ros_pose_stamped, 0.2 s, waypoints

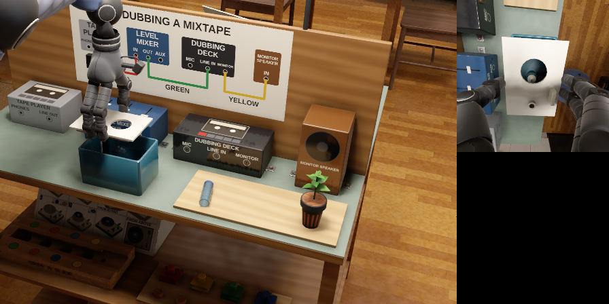R 772 18 164, -2 -1 -100, -80 -59 2, 105, tips 0 -64 177, 15 64 178, -15 64 178. Base. Camera 271 -1103 841, 51 68 -53, 81 -58 4
pose: {position: {x: 0.7717, y: 0.0183, z: 0.1644}, orientation: {x: 0.893, y: -0.451, z: -0.005, w: 0.008}}
gripper: {position: 0.1054}
thumb: {thumb_x: 0.0000, thumb_y: -0.0642, thumb_z: 0.1765}
index: {index_x: 0.0152, index_y: 0.0637, index_z: 0.1781}
middle: {middle_x: -0.0152, middle_y: 0.0639, middle_z: 0.1784}
base: {forward: 0.0000, left: 0.0000, turn_left: 0.000}

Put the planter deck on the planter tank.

pose: {position: {x: 0.7797, y: 0.0086, z: 0.1571}, orientation: {x: 0.891, y: -0.455, z: -0.002, w: 0.010}}
gripper: {position: 0.0905}
thumb: {thumb_x: 0.0000, thumb_y: -0.0542, thumb_z: 0.1768}
index: {index_x: 0.0152, index_y: 0.0564, index_z: 0.1784}
middle: {middle_x: -0.0152, middle_y: 0.0575, middle_z: 0.1786}
base: {forward: 0.0000, left: 0.0001, turn_left: 0.000}
